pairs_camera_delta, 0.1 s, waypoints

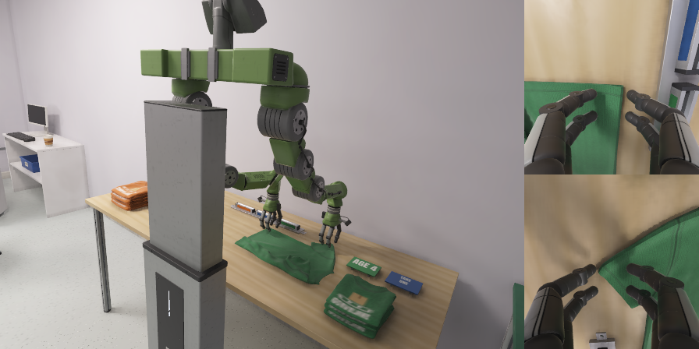R 316 314 1473, -7 96 28, -65 17 -74, 42, tips 19 -29 146, 18 29 146, -18 29 146, -18 -29 147. L 43 262 1586, -6 96 28, 66 -17 73, 42, tips 18 29 146, 18 -29 146, -18 -29 146, -18 29 147. Base. Camera 733, 6 -96 -29

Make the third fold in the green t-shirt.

R: position x=+0 y=+9 z=+4 rotation rx=+0.1 ry=+0.1 rz=+0.0 grip=+1 thumb thumb_x=+0 thumb_y=+0 thumb_z=+0 middle middle_x=+0 middle_y=+0 middle_z=+0 ring ring_x=+0 ring_y=+0 ring_z=+0 | L: position x=+0 y=+9 z=+5 rotation rx=+0.1 ry=+0.0 rz=+0.2 grip=-1 thumb thumb_x=+0 thumb_y=+1 thumb_z=+1 index index_x=+0 index_y=+0 index_z=+0 middle middle_x=+0 middle_y=+1 middle_z=+0 ring ring_x=+0 ring_y=+1 ring_z=+0 | base forward=+0 left=+0 turn_left=+0.0
